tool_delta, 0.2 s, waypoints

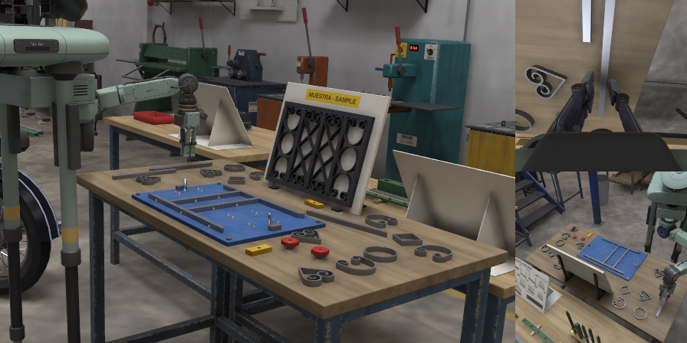R -239 453 2321, -1 100 0, -66 0 75, 24. Base. Camera 1359, 1 22 98, 100 -4 0

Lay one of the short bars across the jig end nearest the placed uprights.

R496504506500500505504 B500500500
